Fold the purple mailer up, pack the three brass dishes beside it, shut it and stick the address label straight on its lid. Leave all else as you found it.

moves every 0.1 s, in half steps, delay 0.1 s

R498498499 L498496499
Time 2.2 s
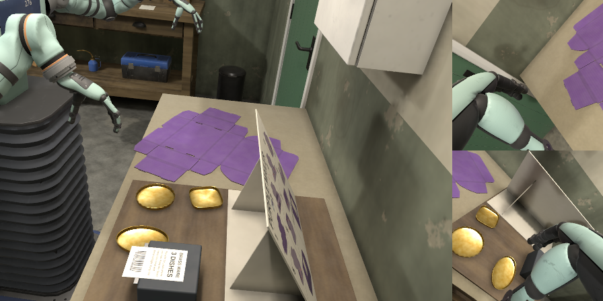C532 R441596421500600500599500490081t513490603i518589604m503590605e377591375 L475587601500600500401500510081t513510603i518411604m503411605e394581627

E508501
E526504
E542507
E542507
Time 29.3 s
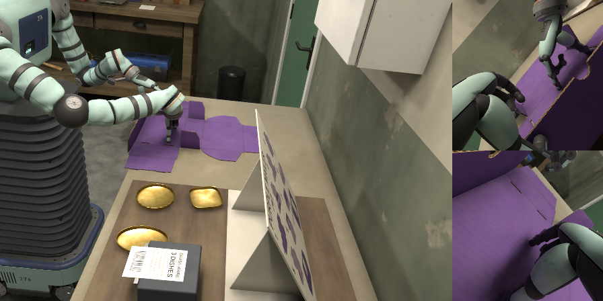C532 R472661530501600501511499599061t514488603i514588604m505537562e412614466 L449646560532594490410533528034t513495591i513432592m505463563e371650618

R496516498t501512503 L446490579521566529500t501496499e522446621
R498502496i501486503 L456494582523572529500e530428623
R492488496498498498500 L458500580521568527500t501498500e521426607
R460488498497496486500 L459518564513544519500t500499500e483456569
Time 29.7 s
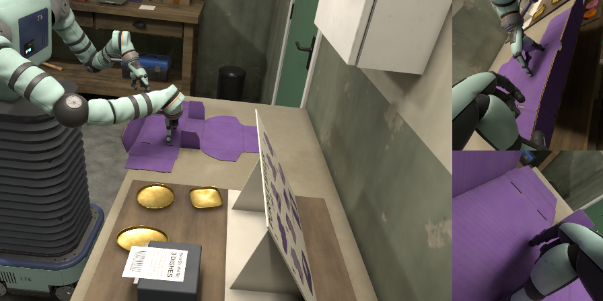C532 R472660530501600500510500599052t514494605i515582606m505537562e412613464 L435643578506600496433507574029t513490591i513432592m505463563e375636647

R424492498497492476500t500502501i500497501 L458534546506520510500e449492532
R406494498499490470500t499493499i499508499 L469540523
R410498500499492472500t498491498i498513498 L486538507
R446508501499494484500t498492498i498511497 L498522500
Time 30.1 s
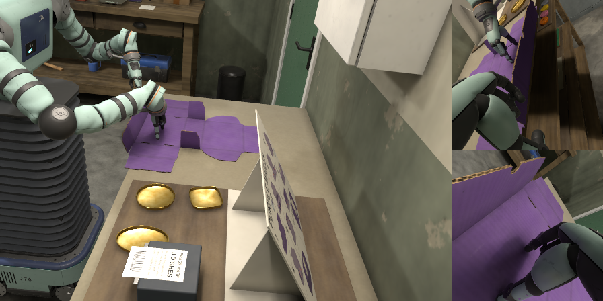C532 R459659530517599499506500600046t514498606i515577607m505537562e404618453 L428650587499600500445500583029t513489591i513432592m505463563e367635651

R482518499t499495498i499507498
R496520500500500500500
R496520498 L500500500
R498520498t501499500i501503499
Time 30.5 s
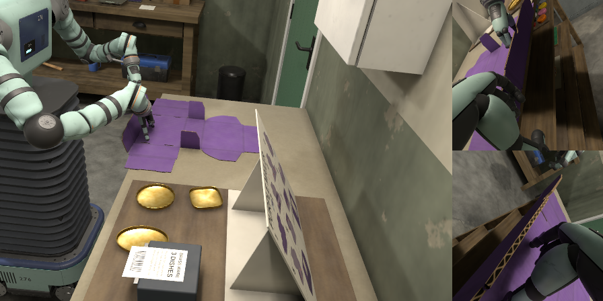C532 R452661530524597499503500600060t511489603i511587604m505537562e399621449 L428653587499600501445499583029t513489591i513432592m505463563e365636650

Ri503503499
Rt504500501
Rt505500501i505502500
Ri505502500 L500498500
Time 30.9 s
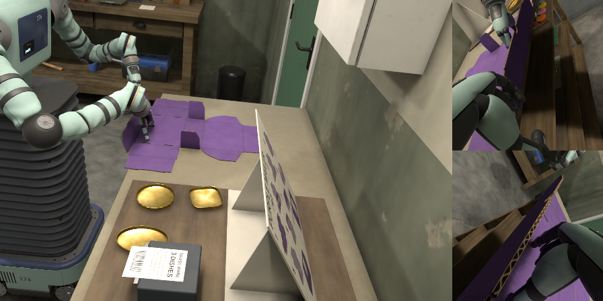C532 R452661530525597499503500600061t510489603i510589603m505537562e399621450 L428653587499600501445499583029t513489591i513432592m505463563e365636650

Rt506501500i506501500
R500518496t506501501 L502498498
hold
Rt507502501i506500501
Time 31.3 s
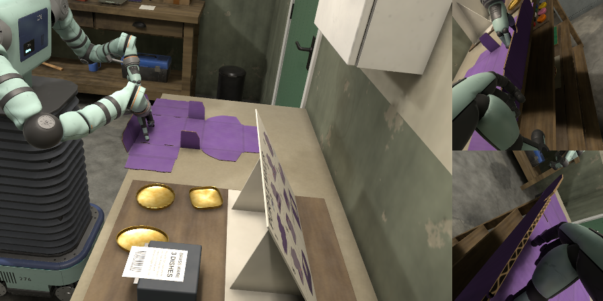C532 R452661530525597499504500600063t510488602i511590603m505537562e399621450 L428653587499600501445499583029t513489591i513432592m505463563e365637650

Ri506499501
Rt507502501
Rt507502501i506498501
Rt507503501
Rt508503501i506496502
Ri506494502
Ri506492503
Rt509504501i506491503
Ri506489504
Ri506487504
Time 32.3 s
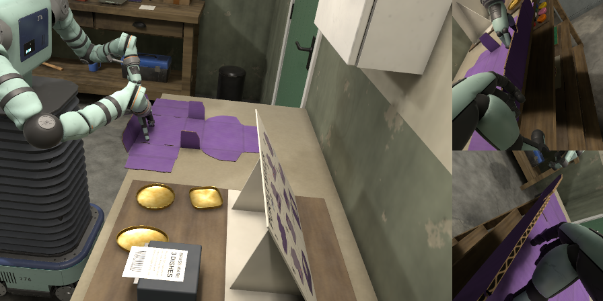C532 R452661530525597500503500600063t512488602i513590603m505537562e399621450 L428653587499600501445499583029t513489591i513432592m505463563e365637650

Rt510505501i506486504
Ri506485504
Rt510506501i505484504
Rt511505500
Ri505484504
hold
Rt508505501
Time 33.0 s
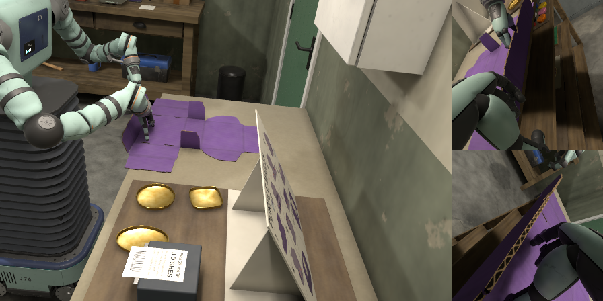C532 R452661530525597500503499600062t513489602i513590603m505537562e399621450 L428653587499600501445499583029t513489591i513432592m505463563e365637650

Rt504505501
L504496498500492500500
Rt503505501 L518492497500472498500
Rt502505501 L528490493500450498500e505522470
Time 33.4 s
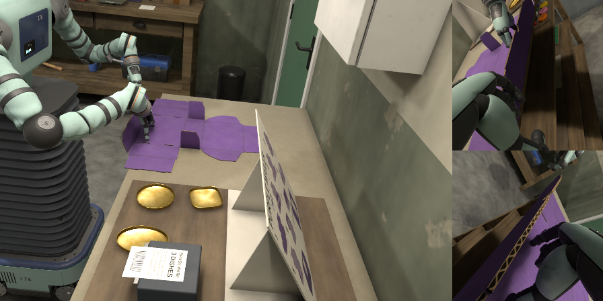C532 R452661530525597501503498600062t513488602i513589603m505537562e399621449 L428653587499600500443499582029t513489591i513432592m505463563e365637650

Rt501505501 L531494486500436498500e508530452
Rt504505502 L533496476500428498500e517536435
Rt504505501 L536498462500424500500e530540410
Ri506485504 L538498448500422500500e534542382
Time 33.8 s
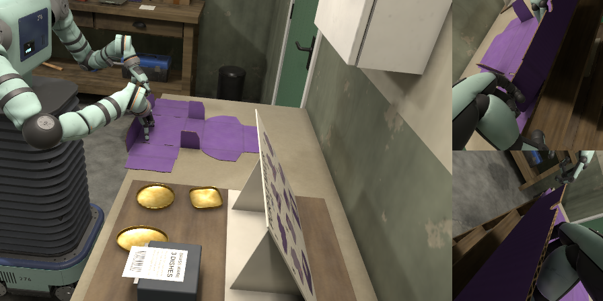C532 R452661530525597501504498600062t512489601i512589603m505537562e399621449 L435652584500600500412500548029t513489591i513433592m505463563e368643640

L537496440502422500500e536534366
Rt503505502 L533492438502436500500t501495500i501504500e541514384
Rt504505501 L525490439502464500500t501494500i501505500e545498428
L517492443502488500500t501490500i501509500e542488464
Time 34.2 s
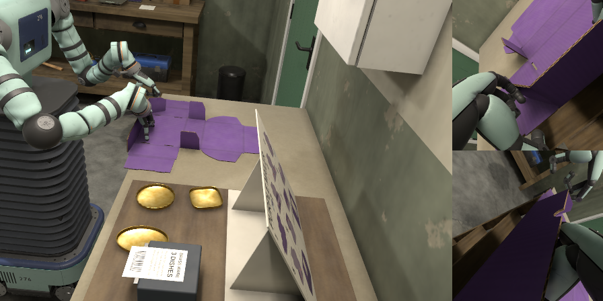C532 R452661530525597501504498600061t513489601i512589604m505537562e399621449 L443652573500600499400500494027t513489591i513435591m505463563e375649614

Rt503505501 L512494449500502498500t501491500i501505500e539486488
Rt502505502 L506496452498510500500t501492500i501505500e538484504
Rt500504501 L500500458500512500500t500499500i500501499e534484508
Rt504504501 L498500468500512500500t499500498i501507497m500500499e522488507
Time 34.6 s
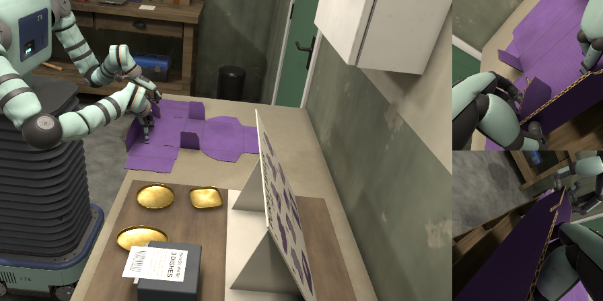C532 R452661530525597501504498600060t513490601i513587604m505537562e399621449 L446651560500600500400500492013t514478591i514442592m505464562e386645610

Rt502504501 L499500480t500494496i502513493m500500497e516492505
Rt500504501i507487503 L500500490t501488494i503516491e512494505
Rt504503501 Lt502489496i502511495m500500497
Rt503504501 L500496500t502487496i501508500m500500497
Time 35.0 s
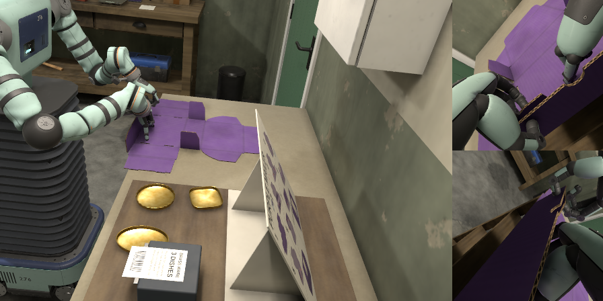C532 R452661530525597501504498600059t513490602i513587604m505537562e399621449 L446651557500600500400500496005t513475588i516452587m505464560e388644611

Rt504504501 Lt502494499i500503503
L502494500t501497499i500501501m500500499
Rt503503501 L506482502t500501499i500500498m500500501
L508468504t499502500i500499497m500500502e511494485
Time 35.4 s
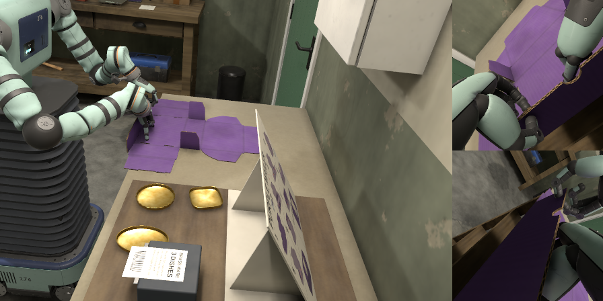C532 R452661530525597501504498600059t513490602i513587604m505537562e399621449 L446650557500600500400500496001t514472589i516454589m505464557e388644610

Rt501504501 L508454504t499503499i500498497e519490481
Rt500504501 L507452524500504496500t499503500i500497499e516490507
Rt503504501 L505464572497512486500t499508502i498489503m500500502
Rt502504501 L501482610497520476500t499514503i497483504
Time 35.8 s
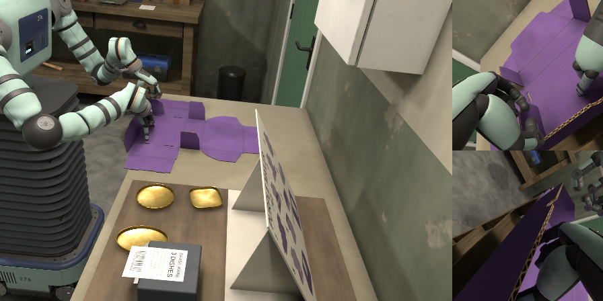C532 R452661530525597501504498600059t513490602i513587604m505537562e399621449 L447642559501600499400501497005t513475588i516452586m505464559e391643609

L498496624497522474500t499512501i497484504m500500502
Rt500504501 L498512622495522474500t499507500i498489502m500500502
Rt504503501 L499534610495522474500t500503500i499495502
Rt503503501 L502558592497524472500t501501500i500497501
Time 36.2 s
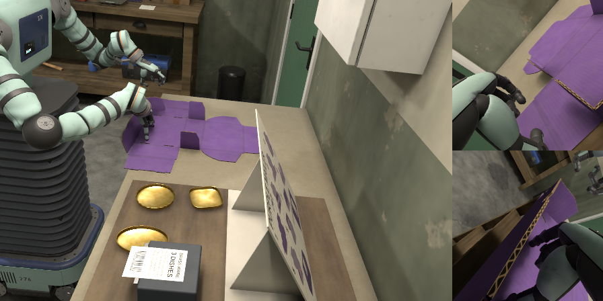C532 R452661530525597501504498600059t513490602i513587604m505537562e399621449 L448642587522597494404523515026t512488590i513434590m505464561e372633652

Rt502504501 L507584566495524472500
Rt500504501i506487503 L506594538495522474500i500499500
Rt504504501 L503582514497516478500
Rt503504501 L500556500497510486500
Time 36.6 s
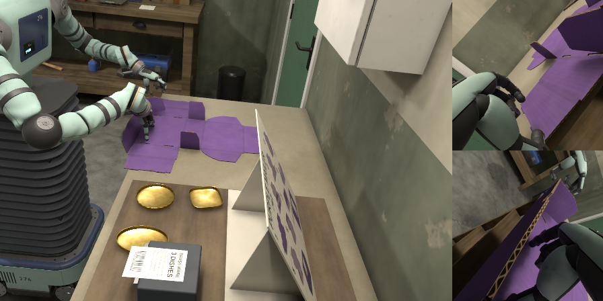C532 R452661530525597501504498600059t513490601i513587604m505537562e399621449 L450660600539591487414541529028t513489591i513432591m505464562e354630659

Rt502504501 L500526498
Rt500504501 L500506498498502498500
Rt504504501
Rt503504501
